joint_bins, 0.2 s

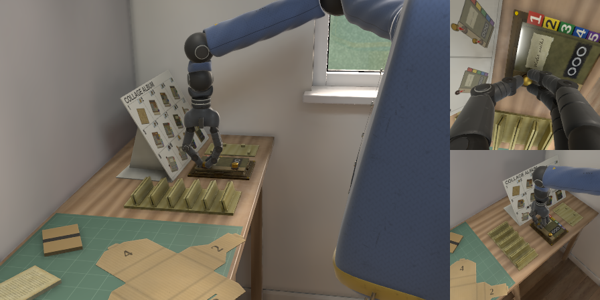R joints 103 47 -120 93 -70 8 -76, 806 -401 47, -1 0 -100, -86 -51 0, 6, tips 0 -14 176, 15 13 177, -15 15 178. Torso joints 671. Base. Camera -86 861 654, 51 -79 -35, -85 -53 -2

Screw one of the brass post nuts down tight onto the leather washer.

128 129 129 129 128 126 132 0 128 110 137 128 142 134 128 144 134 128 128 128 128
